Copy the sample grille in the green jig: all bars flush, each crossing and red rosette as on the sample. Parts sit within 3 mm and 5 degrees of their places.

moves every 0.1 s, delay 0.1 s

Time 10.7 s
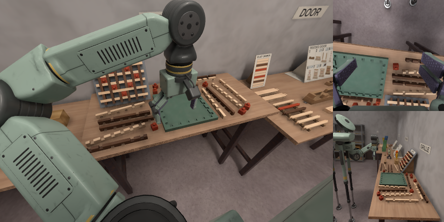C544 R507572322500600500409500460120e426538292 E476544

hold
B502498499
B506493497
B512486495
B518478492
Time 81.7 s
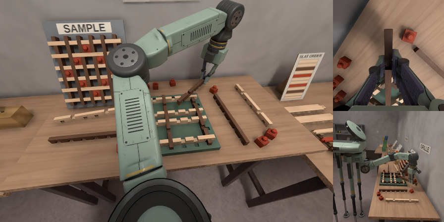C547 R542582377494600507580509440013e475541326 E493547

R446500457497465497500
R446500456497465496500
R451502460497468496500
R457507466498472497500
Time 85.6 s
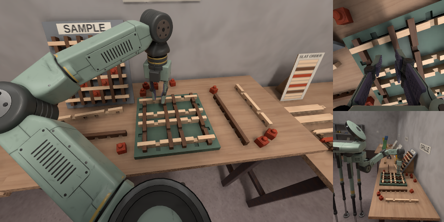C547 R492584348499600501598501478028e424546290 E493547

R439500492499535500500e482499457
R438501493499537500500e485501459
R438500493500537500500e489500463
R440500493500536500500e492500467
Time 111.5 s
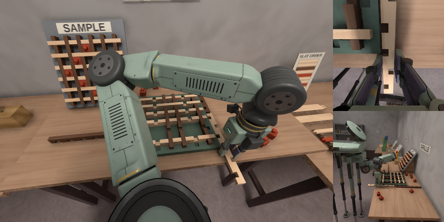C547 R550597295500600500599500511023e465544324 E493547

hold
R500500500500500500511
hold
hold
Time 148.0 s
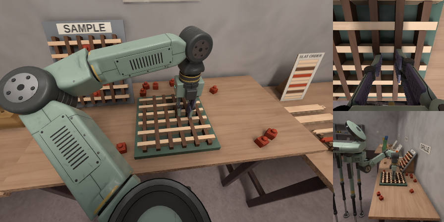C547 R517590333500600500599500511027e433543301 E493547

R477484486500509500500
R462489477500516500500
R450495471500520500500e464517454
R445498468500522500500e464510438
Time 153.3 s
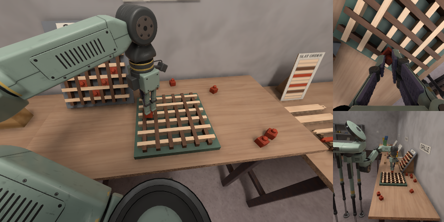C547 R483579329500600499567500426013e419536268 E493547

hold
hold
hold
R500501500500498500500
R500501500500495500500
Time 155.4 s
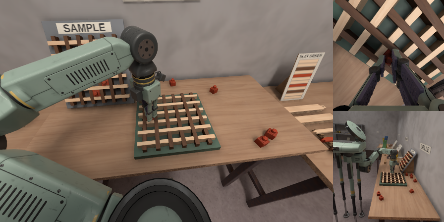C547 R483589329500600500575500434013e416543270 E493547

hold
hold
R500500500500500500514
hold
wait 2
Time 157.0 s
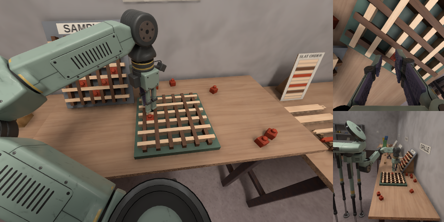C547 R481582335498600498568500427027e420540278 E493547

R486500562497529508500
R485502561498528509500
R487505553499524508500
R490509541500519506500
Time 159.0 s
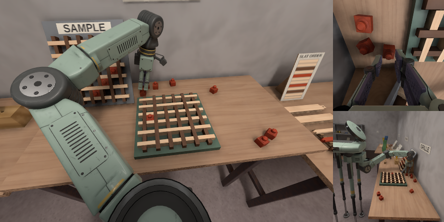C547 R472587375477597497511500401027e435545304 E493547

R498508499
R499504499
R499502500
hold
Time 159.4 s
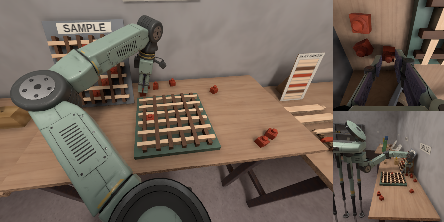C547 R471591375477597497511500401027e434547304 E493547

R500500500500500500479
hold
hold
hold
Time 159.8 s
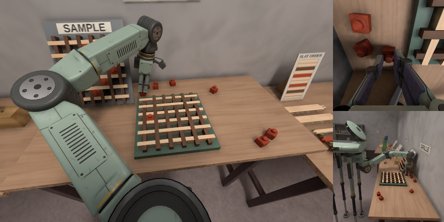C547 R471591375477597497511500401022e434547304 E493547

hold
hold
hold
hold
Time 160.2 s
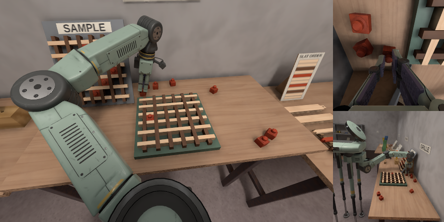C547 R471591375477597497511500401014e434547304 E493547

hold
hold
R500489500
R501477499
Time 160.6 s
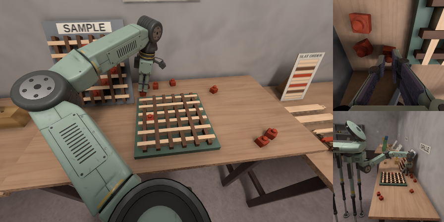C547 R471591375477597497511500401013e434547304 E493547

R504462494
R509457486500499500500
R521470469500497499500
R532488453500496499500
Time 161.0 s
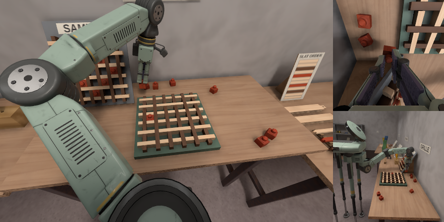C547 R473577372478597498512500401013e436540302 E493547

R537498445500495500500
R537501445499495499500
R531509454498496499500
R522516466498497499500
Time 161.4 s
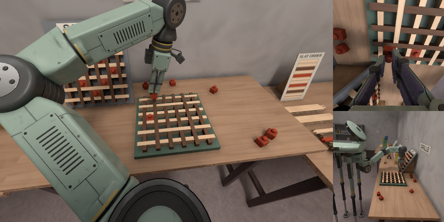C547 R489574348478598497519502402013e433535295 E493547

R513517480
R505514493
R501509499
R500504500
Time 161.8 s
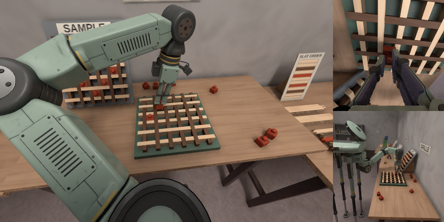C547 R493580341479598496521500402013e432536294 E493547

hold
hold
R500501500500497500500
R501501500500495500500
R501501501500495501500
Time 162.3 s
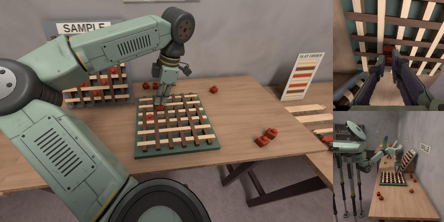C547 R493581341479598495522500403013e432536294 E493547

R500502501500496501500
R500504500
R500506500500499500500
R500509500
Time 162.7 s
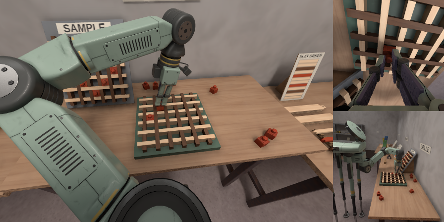C547 R493582341478597494528500404013e433535295 E493547

R500511500
R500510500
R500507500
R500505500
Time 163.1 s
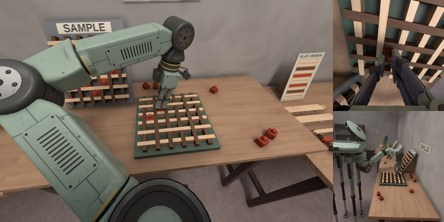C547 R494586341478597493528500404013e432537295 E493547

R500504500
R500503500
R500503500
hold
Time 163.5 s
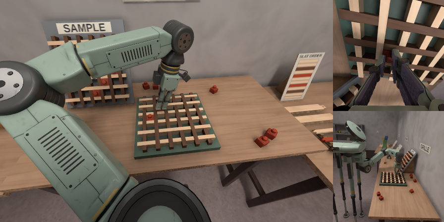C547 R494588341478597494528500404013e432538296 E493547

hold
R500501500500500500514
hold
hold
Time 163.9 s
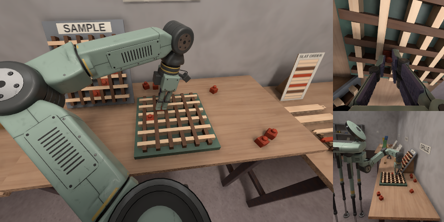C547 R494588341478597494528500404015e432538296 E493547

hold
hold
hold
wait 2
R500491501
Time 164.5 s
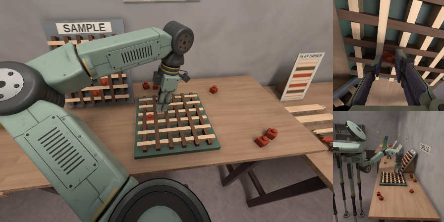C547 R494588341478597494528500404028e432538296 E493547

R501482505
R505481520501500498500
R509485536501500496500
R513492549501500494500
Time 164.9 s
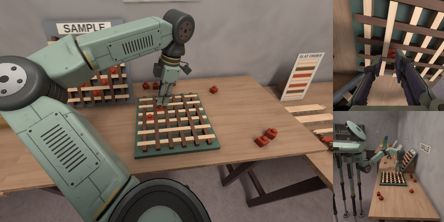C547 R495582347480598495528500404028e434536297 E493547

R515498555502500493500
R516500560503500493500
R515500560503500493500
R515501559504500493500
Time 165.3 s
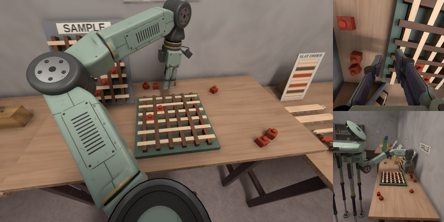C547 R501580370490599496528499404028e444539309 E493547

R515502557504500494500
R513506547503500495500
R509510535503500496500
R504511520
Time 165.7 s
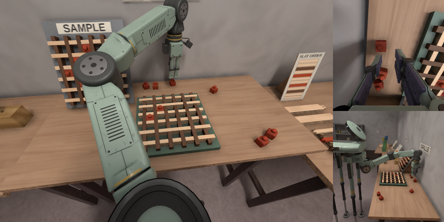C547 R507581390498600498529499404028e457544320 E493547

R502510507
R501507501
R500503501
hold
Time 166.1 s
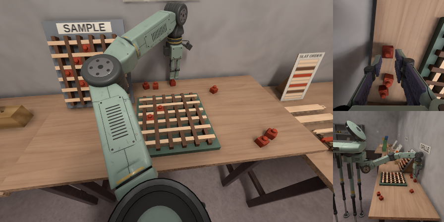C547 R508585395500600500529500404028e459546322 E493547

hold
R500504501
R501508501
R501507501
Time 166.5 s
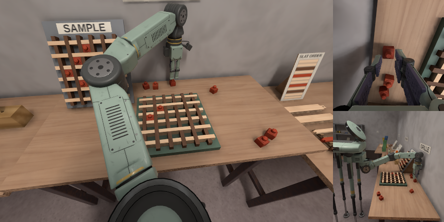C547 R508586396500600500529500404028e459546323 E493547

hold
hold
R500505500
R500509500
R500511499
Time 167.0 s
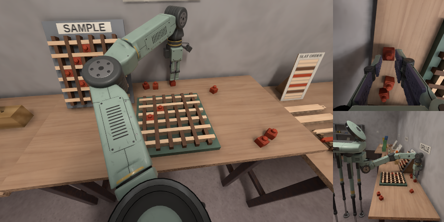C547 R508588396500600500529500404028e459548323 E493547

R500508500
R500504500
hold
hold
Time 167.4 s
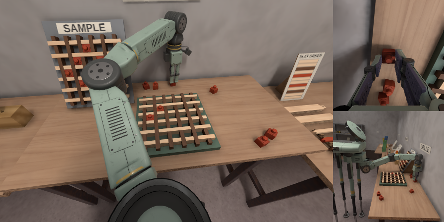C547 R508591396500600500529500404028e458549323 E493547

R500500500500500499479
hold
hold
hold
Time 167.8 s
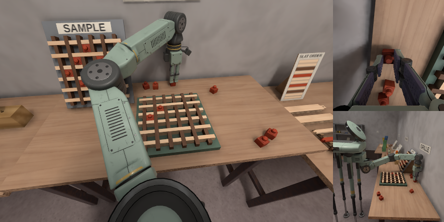C547 R508592396501600500529500404018e458549323 E493547

hold
hold
hold
hold
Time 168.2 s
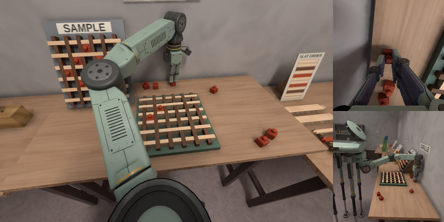C547 R508592396501600500529500404014e458549323 E493547

hold
hold
R500489500
R500477499
R501463494500501500500
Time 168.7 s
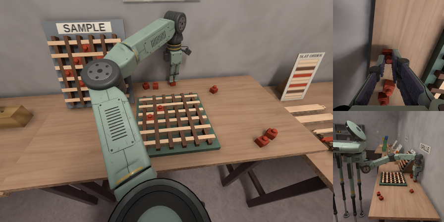C547 R508590396501600500529500404014e458549323 E493547

R502458485
R505468465500503501500
R507486446499504501500
R508497436499505500500
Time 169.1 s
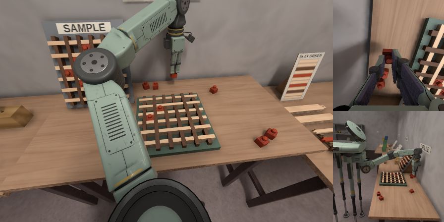C547 R509576391501600501528501404014e457541319 E493547

R508500435499505499500
R508501434498505499500
R507502438498504500500
R507509448498504500500
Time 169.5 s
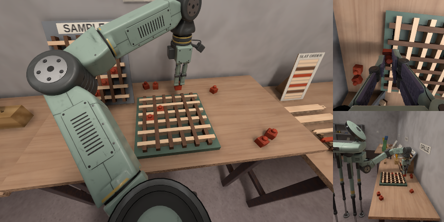C547 R513574361500600502519502402014e443538308 E493547

R506516460498503500500
R503517478
R501514493
R500508499
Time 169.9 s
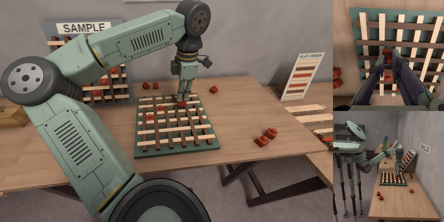C547 R515579344500600501515501401014e437539303 E493547

hold
R500500500
hold
R500501500
R500505500
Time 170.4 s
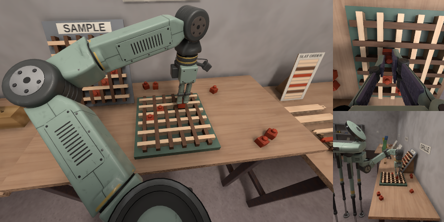C547 R515581343500600500515500401014e437540303 E493547

R500509500
R500511500
R500511500
R500510500
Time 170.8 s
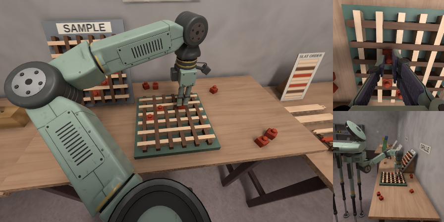C547 R515585343500600500515500401014e436541303 E493547

R500507500
R500505500
R500504500
R500503500
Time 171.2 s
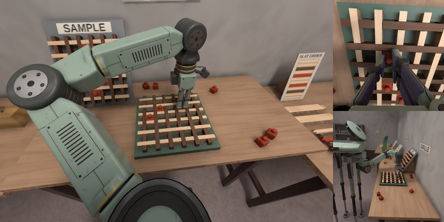C547 R515588343500600500515500401014e436543303 E493547

R500502500
hold
R500501500
hold
hold
R500501500500500500513
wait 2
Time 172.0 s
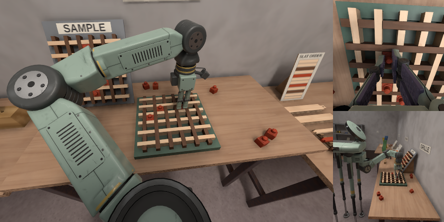C547 R515589343500600500515500401014e435543303 E493547

hold
hold
hold
hold
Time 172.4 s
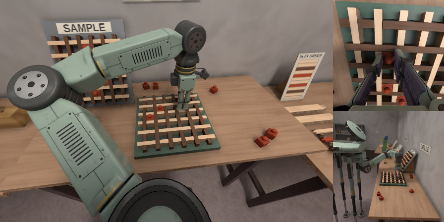C547 R515589343500600500515500401027e435544303 E493547

hold
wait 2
R501490501
R504481504500499500500
R517479513500495500500
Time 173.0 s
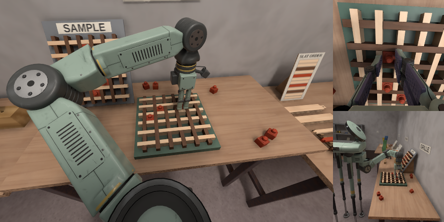C547 R515586344500600500516500401027e436543303 E493547

R530484523500491500500
R541491532500488500500
R546497537501486500500
R550499539501485500500e552500532
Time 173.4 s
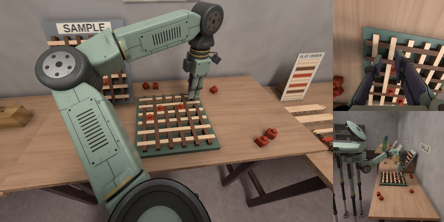C547 R526580352500600499527499404027e448537311 E493547

R549500538501485500500e553511533
R549501538501485500500e555511528
R548502538501486500500
R540505532501488500500
